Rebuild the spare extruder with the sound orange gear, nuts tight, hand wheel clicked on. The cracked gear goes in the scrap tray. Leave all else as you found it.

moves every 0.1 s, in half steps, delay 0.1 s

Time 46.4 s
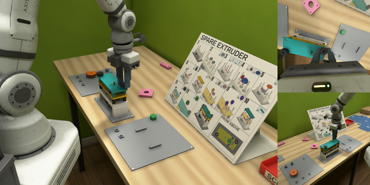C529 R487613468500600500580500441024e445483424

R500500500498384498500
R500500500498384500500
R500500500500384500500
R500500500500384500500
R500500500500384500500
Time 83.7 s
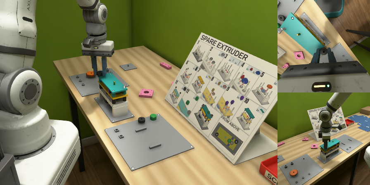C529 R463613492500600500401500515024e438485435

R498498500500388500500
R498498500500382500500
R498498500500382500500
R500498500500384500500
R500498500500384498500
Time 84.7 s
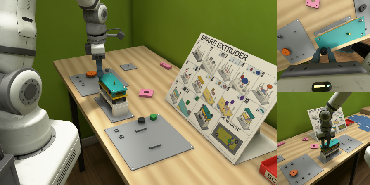C529 R463613492500600500524500403024e438485435

R500498500500384498500
R500498500500384498500
R500498500498384500500
R500498500498384498500
R498498502500382498500
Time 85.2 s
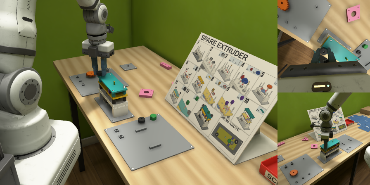C529 R463613492500600500596500472024e438485435

R498498502500382500500
R498498502500384500500
R498498502500384500500
R498498502500384500500
R498498500500384500500
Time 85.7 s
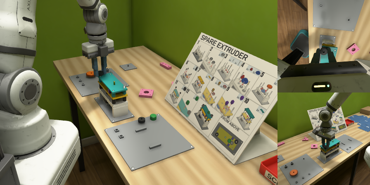C529 R463613492500600499572501569024e438485435

R498498500500384500500
R498498500500384500500
R498498500500384500500
R498498500500384500500
R498498500500384500500
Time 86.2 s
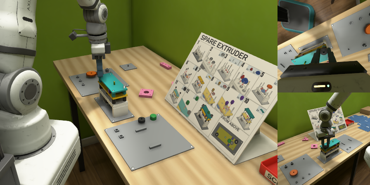C529 R463613492500600499476501597024e438485435

R498498500500390500500
R498498500500430500500
R498500500500472500500
hold
hold
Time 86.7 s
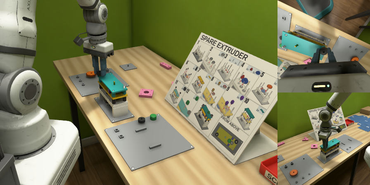C529 R463613492500600500417500556024e438485435

R498500500500502500510
R498500500500502500508
hold
hold
R500498498500508500500
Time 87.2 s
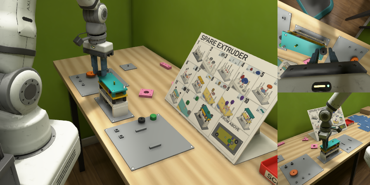C529 R462613492500600500417500556032e438485435

R500498500500546500500
R500500500500588500500
R500500500500610500500
R500500500500614500500
R500500500500614500500
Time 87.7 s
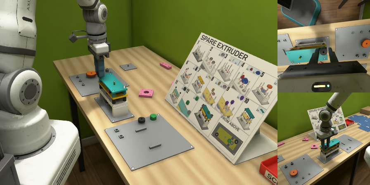C529 R463613492500600500466500594032e438485435

R500500500500614500500
R500500500502616500500
R500500500502616500500
R500500498500614500500
R500500500500614502500
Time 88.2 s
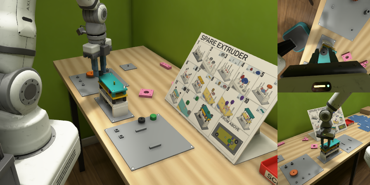C529 R463613492500600500563500577032e437485435

R500498500500616502500
R500498500500616500500
R500500500500614500500
R500500500500614500500
R500500498500616502500
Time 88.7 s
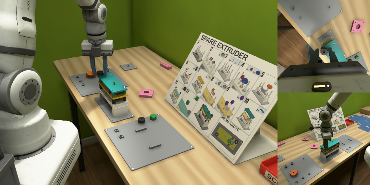C529 R462613492500600500599500486032e437485435

R500500500500616502500
R500500500500614500500
R500500500500614500500
R500500500502614500500
R500500500502614500500
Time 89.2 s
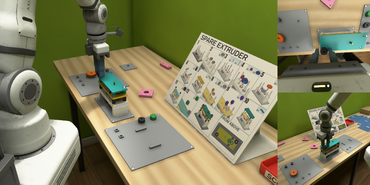C529 R462613492500600500538500408032e438485435

R500498500500614500500
R500498500500616500500
R500500500500616500500
R500500500500614502500
R500500500500614502500
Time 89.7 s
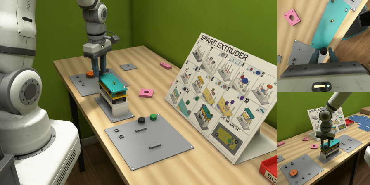C529 R462613492500600499440500420032e437485435

R500500500502608500500
R500500500500570500500
hold
R500500500500504500500
R500500500500500498487
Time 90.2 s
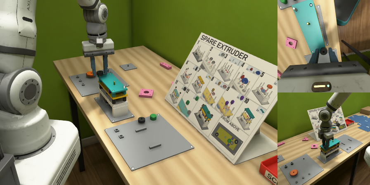C529 R463613492500600499405499469032e438485435

hold
hold
hold
hold
hold
R500500498500492500494
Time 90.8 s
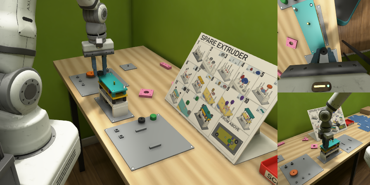C529 R463613492501600500405500469025e438485435

R500498498500456500500
R500498498500418500500
R500498498500396500500
R500498498500392500500
R500498498500392500500
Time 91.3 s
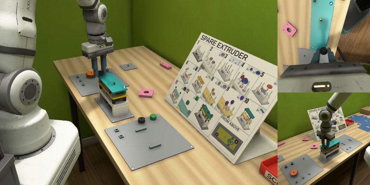C529 R463613492500600500430500428025e437485435

R500498500500392500500
R500498500500392500500
R500498500500392498500
R500498500500392498500
R500498500500390500500
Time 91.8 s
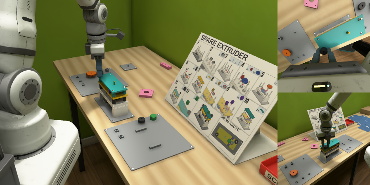C529 R462613492500600500520500402025e437485435

R500498500500392500500
R500498502500392498500
R500498502500392498500
R500498502500390498500
R500498502500392500500
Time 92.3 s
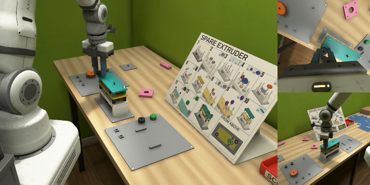C529 R463613492500600500592500462025e438485435

R500498502500392498500
R498498502500392498500
R498498502500392498500
R498498502500392500500
R498498502500390500500
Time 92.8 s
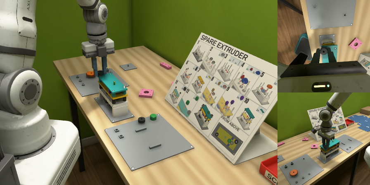C529 R463613492500600500584500555025e438485435

R498496502500390500500
R498496502500392500500
R496496502500392500500
R496494500500392500500
R496494500500392500500
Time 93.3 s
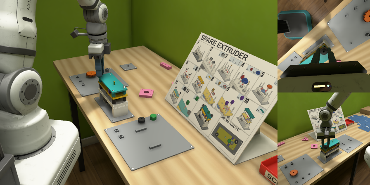C529 R463613492500600500502500600025e438485435

R498496500500398500500
R498498500500434500500
hold
hold
hold
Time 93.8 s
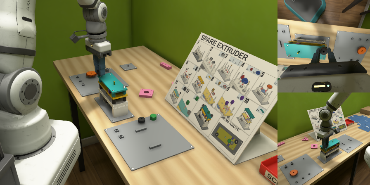C529 R463612492500600500438500579025e437485434

R500482496500506500500
R502468492500512500500
R513470478500522500500
R523486465500530502500
R530496455500536502500
